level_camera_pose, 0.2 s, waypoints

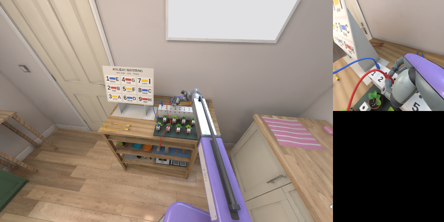R 40 619 745, -67 67 -31, -28 15 95, 0, tips 18 38 104, 19 59 103, 7 32 70, -8 29 63, -17 31 56. Base. Head 18 43. Camera 1686, 0 68 74, 100 0 0
R510655436433567469472515595000t500500500i500500500m500500500r500500500l500500500 B500500500 E500500

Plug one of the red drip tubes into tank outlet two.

R510657439433568469472515595000t501509493i501494497m500500499r500500498l500500499
